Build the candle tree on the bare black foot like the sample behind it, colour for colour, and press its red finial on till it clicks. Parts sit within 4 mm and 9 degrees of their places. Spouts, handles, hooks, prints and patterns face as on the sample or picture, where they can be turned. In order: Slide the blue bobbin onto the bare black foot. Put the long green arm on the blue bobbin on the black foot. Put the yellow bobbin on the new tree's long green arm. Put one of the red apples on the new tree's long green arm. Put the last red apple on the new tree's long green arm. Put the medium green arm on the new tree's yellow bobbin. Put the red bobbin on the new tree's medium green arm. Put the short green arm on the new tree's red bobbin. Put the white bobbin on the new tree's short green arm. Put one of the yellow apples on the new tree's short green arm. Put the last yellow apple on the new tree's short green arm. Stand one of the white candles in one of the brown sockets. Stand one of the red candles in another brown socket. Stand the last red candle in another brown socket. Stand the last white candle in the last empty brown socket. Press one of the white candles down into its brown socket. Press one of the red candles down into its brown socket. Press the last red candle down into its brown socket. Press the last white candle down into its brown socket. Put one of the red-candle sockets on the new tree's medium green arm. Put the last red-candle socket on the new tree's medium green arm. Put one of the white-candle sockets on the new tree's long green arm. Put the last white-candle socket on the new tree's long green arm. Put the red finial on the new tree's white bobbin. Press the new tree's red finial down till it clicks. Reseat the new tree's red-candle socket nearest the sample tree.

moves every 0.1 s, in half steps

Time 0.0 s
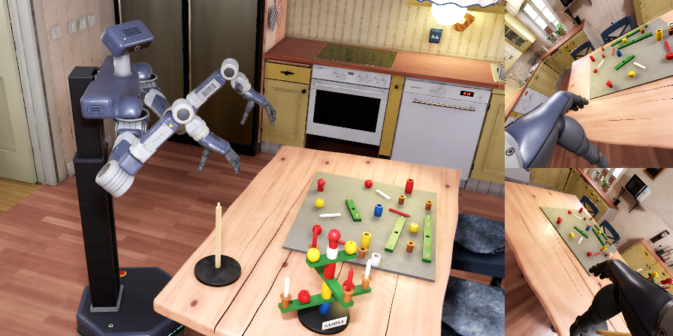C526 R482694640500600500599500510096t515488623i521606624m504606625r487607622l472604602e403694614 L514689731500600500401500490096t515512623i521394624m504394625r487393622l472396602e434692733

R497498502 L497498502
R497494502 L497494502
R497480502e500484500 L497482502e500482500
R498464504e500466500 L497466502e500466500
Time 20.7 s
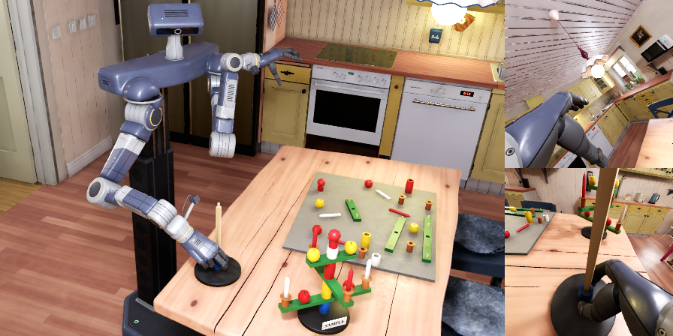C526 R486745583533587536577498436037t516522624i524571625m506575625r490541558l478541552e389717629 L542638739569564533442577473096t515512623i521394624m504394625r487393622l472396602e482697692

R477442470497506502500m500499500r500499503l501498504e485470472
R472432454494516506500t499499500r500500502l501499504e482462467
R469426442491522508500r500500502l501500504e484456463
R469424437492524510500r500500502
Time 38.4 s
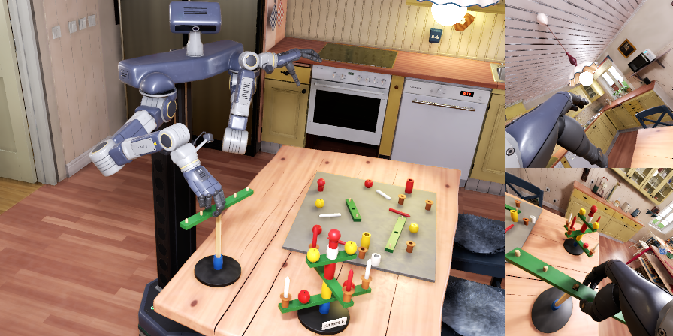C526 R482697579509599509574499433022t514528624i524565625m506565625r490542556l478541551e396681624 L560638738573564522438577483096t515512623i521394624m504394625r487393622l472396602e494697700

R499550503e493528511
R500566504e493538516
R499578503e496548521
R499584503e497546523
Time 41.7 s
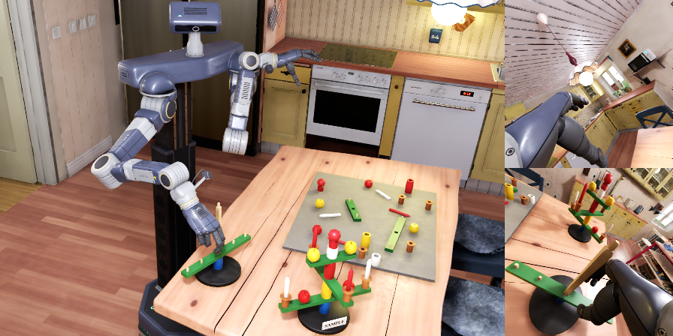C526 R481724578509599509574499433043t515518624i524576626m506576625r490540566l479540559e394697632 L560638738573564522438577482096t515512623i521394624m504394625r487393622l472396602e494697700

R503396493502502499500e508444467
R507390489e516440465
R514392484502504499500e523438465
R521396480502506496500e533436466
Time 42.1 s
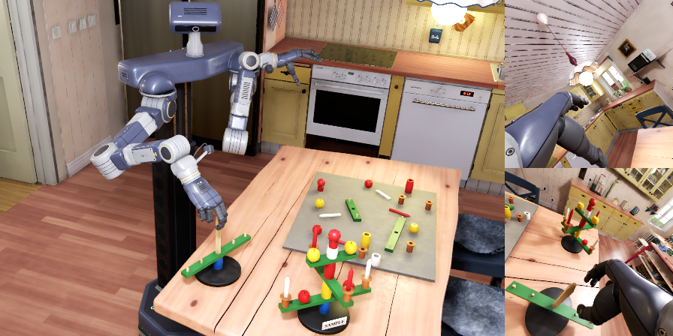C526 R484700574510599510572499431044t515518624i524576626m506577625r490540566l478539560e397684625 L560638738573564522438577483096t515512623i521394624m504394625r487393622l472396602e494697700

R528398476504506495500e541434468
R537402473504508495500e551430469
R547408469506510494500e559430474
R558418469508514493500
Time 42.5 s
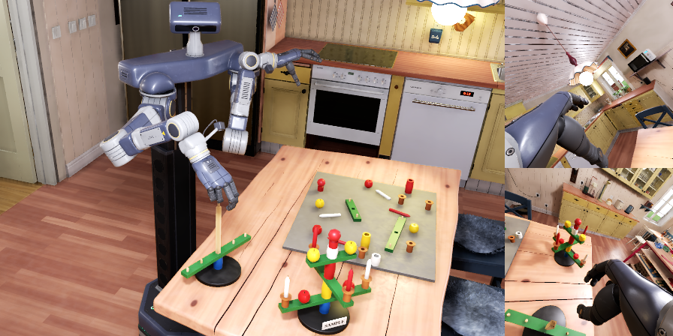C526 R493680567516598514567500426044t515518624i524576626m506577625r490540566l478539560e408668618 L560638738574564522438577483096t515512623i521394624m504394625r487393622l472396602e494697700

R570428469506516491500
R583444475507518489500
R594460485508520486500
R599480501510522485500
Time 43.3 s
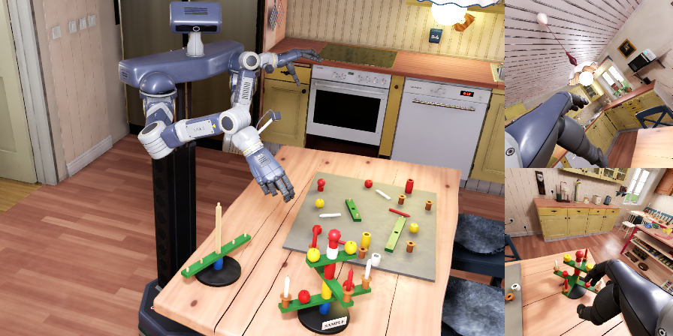C526 R534673569540590518541500409044t515518624i524576626m506577625r490540566l478539560e437659617 L560638738573564522438577482096t515512623i521394624m504394625r487393622l472396602e493696700

R572550561506516487500e525540506
R565558564504516488500e522538505
R560566564503514489500
R550572559502510492500
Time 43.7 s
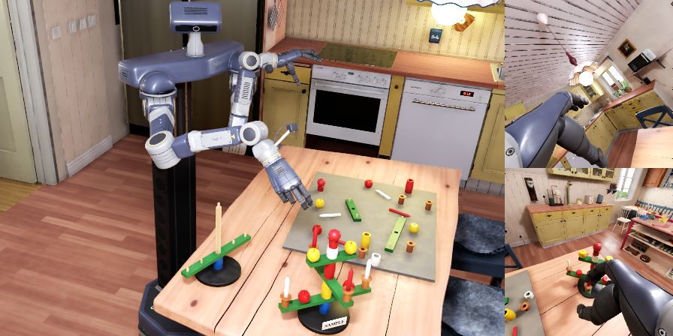C526 R549687582550585516531499405044t515518624i524576626m506577625r490540566l478539560e442668618 L560638738573564522438577482096t515512623i521394624m504394625r487393622l472396602e493696700

R539572549503508493500
R526560531502506496500
R515544517
R505522509
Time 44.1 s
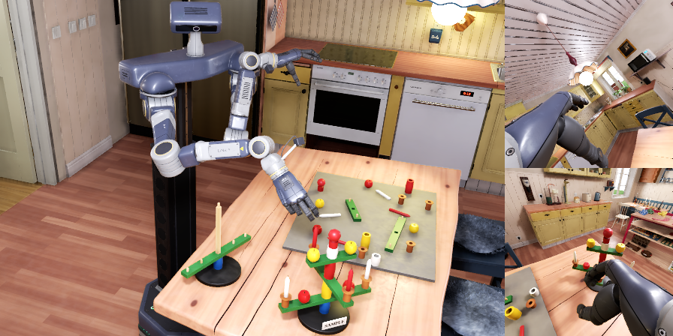C526 R554699588552584515528500404044t515518624i524576626m506577625r490540566l478539560e445676620 L560638738573564522438577482096t515512623i521394624m504394625r487393622l472396602e493696700

hold
hold
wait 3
R498498501
hold
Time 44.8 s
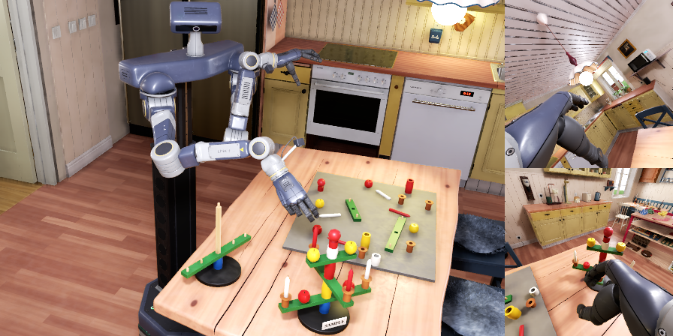C526 R554700588552584515528500404044t515518624i524576626m506577625r490540566l478539560e445677620 L560638738573564522438577482096t515512623i521394624m504394625r487393622l472396602e493696700

hold
hold
B501499504
B503496517
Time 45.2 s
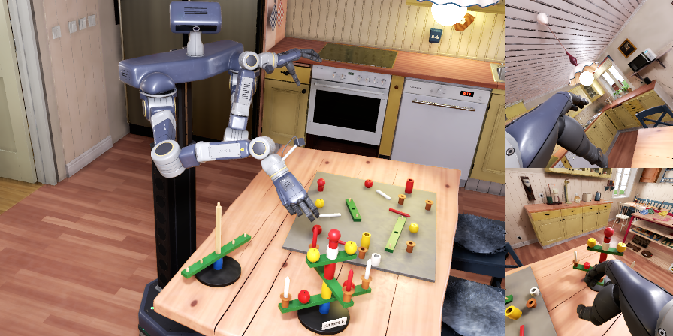C526 R555699588552584515529500404044t515518624i524576626m506577625r490540566l478539560e445677620 L560638739573564522438577482096t515512623i521394624m504394625r487393622l472396602e494696700

B507492534
B510489548
B512487558
B514486564
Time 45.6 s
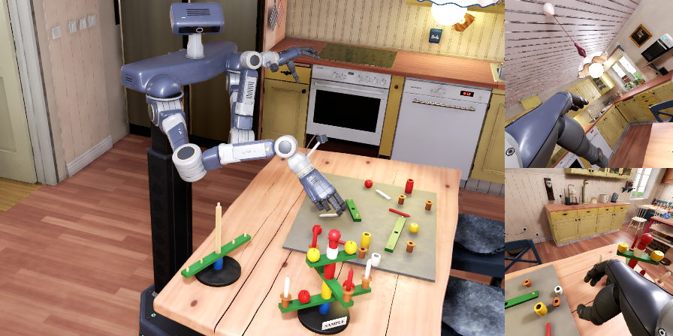C526 R579700600549584524543500410044t515518624i524576626m506577625r490540566l478539560e462677615 L559638749569564534442577473096t515512623i521394624m504394625r487393622l472396602e499697701

B514486564
B512487558
B509490547
B506493532
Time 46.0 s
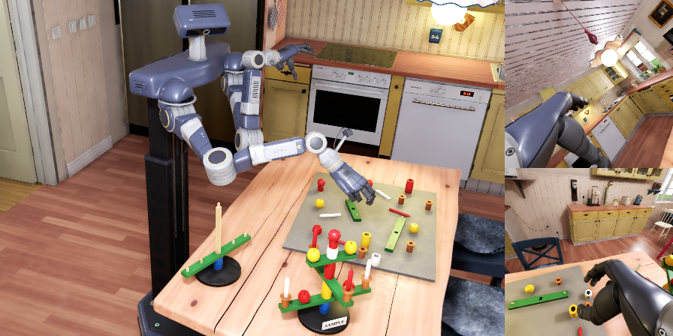C526 R601700616544584531558500418044t515518624i524576626m506577625r490540566l478539560e485677611 L557638761562564544447577463096t515512623i521394624m504394625r487393622l472396602e506696703

B503497514
hold
hold
R498498504
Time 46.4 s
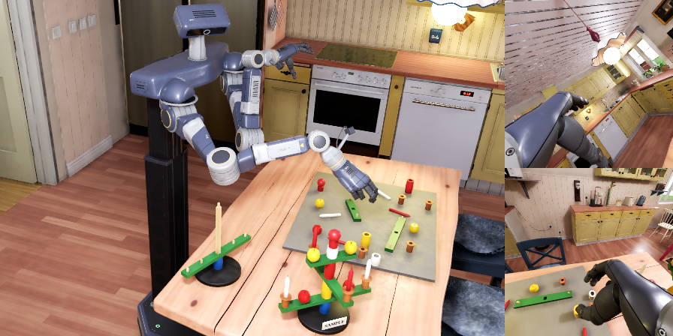C526 R601699618544584531559500419044t515518624i524576626m506577625r490540566l478539560e488677611 L556638762562564545448577463096t515512623i521394624m504394625r487393622l472396602e507696703

hold
hold
R502522503
R504546502
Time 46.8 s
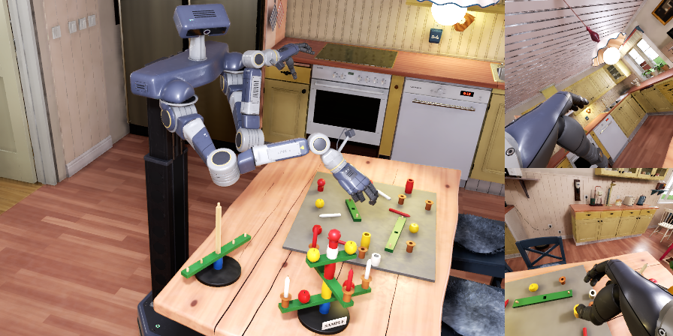C526 R602703618543584532559500419044t515518624i524576626m506577625r490540566l478539560e488678611 L557638762562564545448577463096t515512623i521394624m504394625r487393622l472396602e507697704

R505564504
R508572505
R508576505e504530514
R507576503e503526512
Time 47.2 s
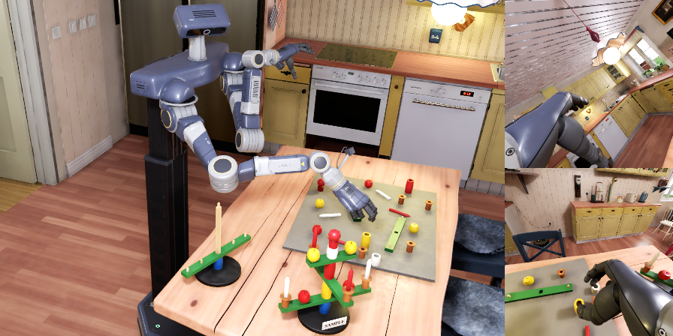C526 R604720618543584532559500419044t515518624i524576626m506577625r490540566l478539560e488685614 L557638762562564545448577463096t515512623i521394624m504394625r487393622l472396602e507696703

R507576503e503530517
R508574505e508530521
R508570505e509526523
R508562505e511522522
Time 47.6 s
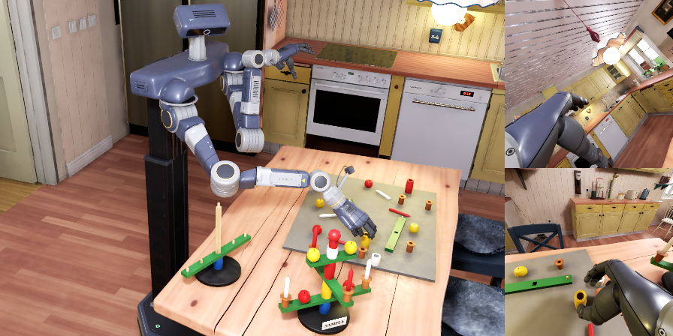C526 R606736618543584532559500419044t515518624i524576626m506577625r490540566l478539560e489692618 L556638762562564545448577463096t515512623i521394624m504394625r487393622l472396602e507696703

R507550508e512516520
R507540508e511512519
R505534509e513508518
R504530507
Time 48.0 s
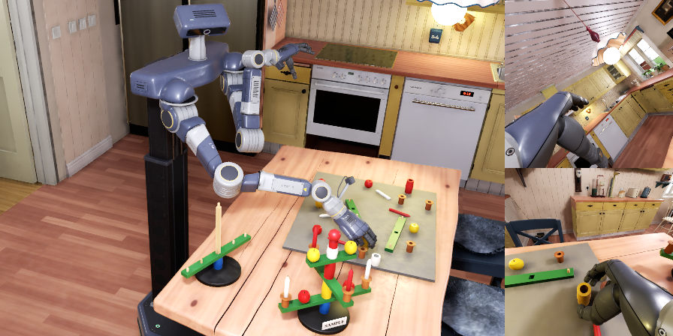C526 R608744619544584532559500419044t515518624i524576626m506577625r490540566l478539560e491695622 L557638762562564545448577463096t515512623i521394624m504394625r487393622l472396602e507696704

R501516506
hold
R499496503
hold
Rt500504500i500495500m500496500
Rt500512500i500487500m500489500
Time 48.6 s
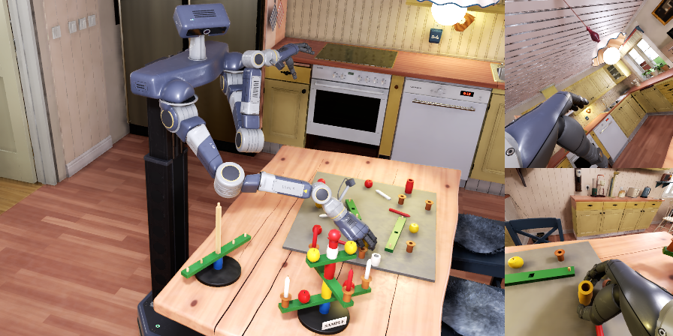C526 R608747620544584532559500419042t515518624i524575626m506576625r490540566l478539560e492695623 L556638762562564545448577463096t515512623i521394624m504394625r487393622l472396602e507697704

Rm500489500
Rt500509500i499493499m500490500
Rt500498500i499499499m500495500
Rt501506498i499495499m500499499r500500499l501500499
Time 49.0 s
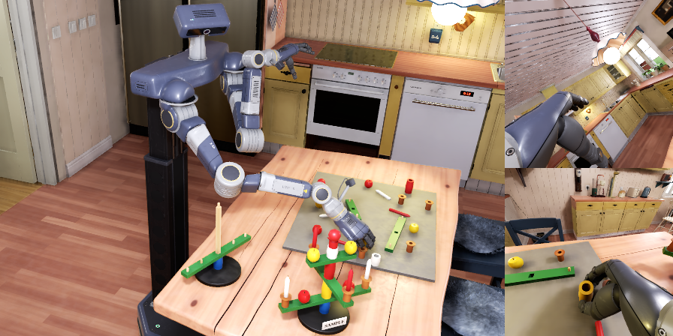C526 R608747620544584532559500419025t515525625i524565625m506565626r490540566l478539560e492695623 L556638762562564545448577463096t515512623i521394624m504394625r487393622l472396602e507697704

Rt501514496i499492498m500497498r500500497l501500497
Rt501516496m500497498
Ri499491498m500495498r500500497l501500497
Rr500500497l501501497
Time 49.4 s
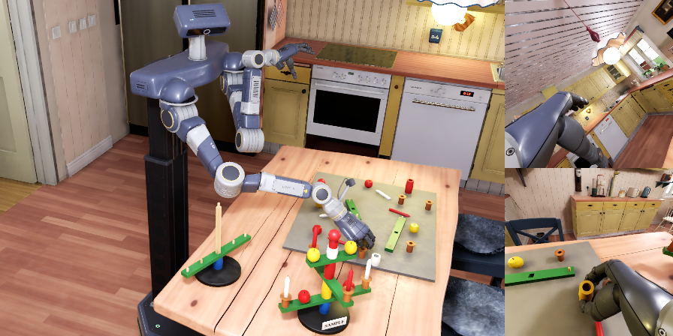C526 R608747620544584532559500419023t514527624i524565626m506565625r490540563l479539557e492695623 L557638762562564545448577463096t515512623i521394624m504394625r487393622l472396602e507697704

Rt502514496m500494498
Rt502515496r500500497l500500498
Ri498491497r500501497l500500498
R497496502t503516496i498490497l500500498
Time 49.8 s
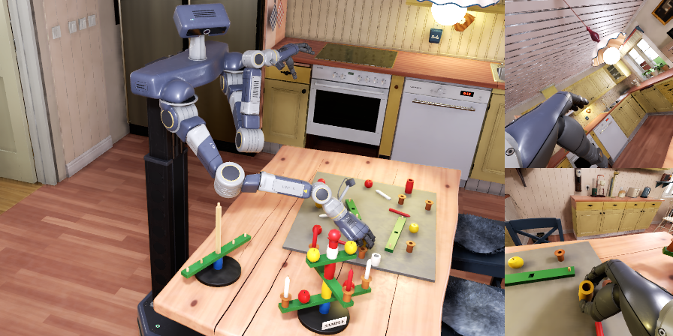C526 R608747620544584532559500419022t514527624i524564626m506565625r490540559l479540553e492695623 L557638762562564545448577463096t515512623i521394624m504394625r487393622l472396602e507697704

R494478501r500501498l500501498
R486458497500498500500m500494498r500501498
R459448487500492500500t502517495l500501499
R428450478500486500500r500501499l500501499
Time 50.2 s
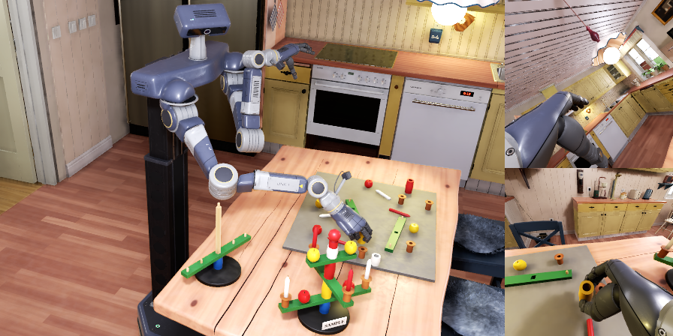C526 R602738618542584533562500421022t515527624i524564626m506565625r490541557l478541551e487695618 L557638762562564545448576463096t515512623i521394624m504394625r487393622l472396602e507697704

R412452471500482500500t502519495i498489497m500493498e417500445
R410452471500480500500t503519494m500493497r499501499e416494450
R411452470500480500500r499501499e417492459
R412452471500480500500i498488496e419492467
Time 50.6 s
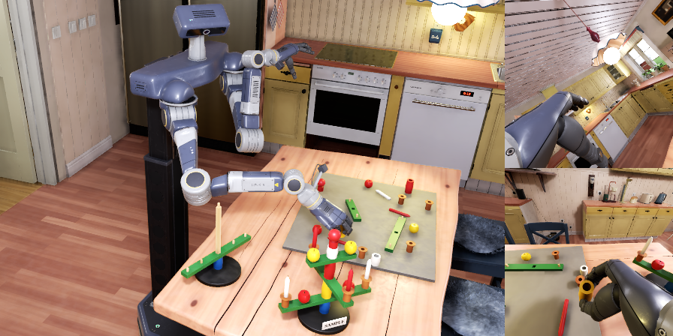C526 R585729612539584538571499429022t515528624i524565626m506565625r490542556l478542551e468694608 L556638761562564545448577463096t515512623i521394624m504394625r487393622l472396602e507696703

R412452471500480500500e423490474
R412450471500482500500
R412450471501482502500
R412450471501480502500
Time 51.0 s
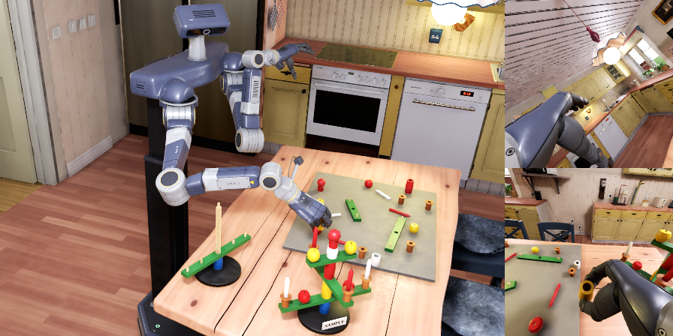C526 R566719605533584542580499439022t515528624i524564626m506565624r490543556l478542551e450693603 L556638762562564545448577463096t515512623i521394624m504394625r487393622l472396602e507697704

R411450470500480500500
R412448471500480500500e439486495
R412448471500480500500e444482497
R411450470500482500500e449484501
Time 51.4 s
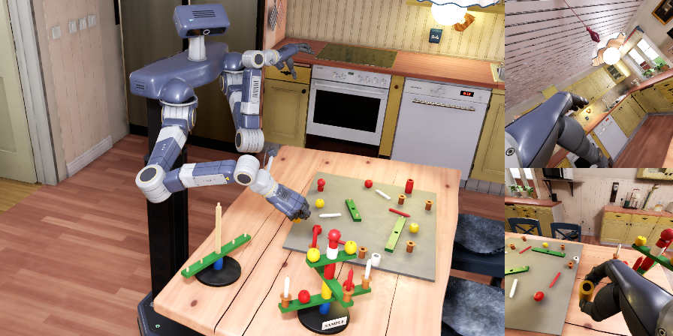C526 R544707598526585547588499453022t515528624i524564626m506565624r490543556l478542551e436690603 L556638761562564545448577463096t515512623i521394624m504394625r487393622l472396602e507697703

R412450471500482500500e454486502
R412450471500480500500e461482501
R412450471500480500500
R412450471500482500500
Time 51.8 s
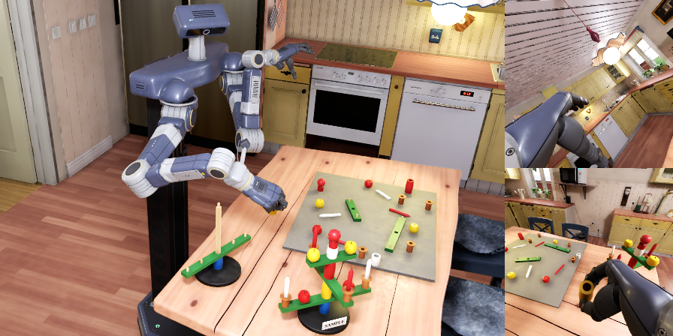C526 R524696591520585549594498466022t515528624i524564626m506565624r490543556l478542551e426687603 L556638761562564545448577463096t515512623i521394624m504394625r487393622l472396602e507697704

R412450471501482502500
R414450470501482502500
R418452473500482500500e477466497
R424456476500482500500
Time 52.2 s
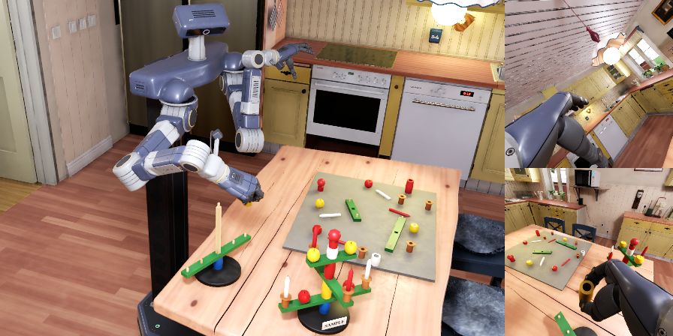C526 R505686584513585552598498479022t515528624i524564626m506565624r490543556l478542551e420681604 L556638761562564545448577463096t515512623i521394624m504394625r487393622l472396602e507697704

R440466483500486500500
R460478489500492500500
R481488495
R494494501
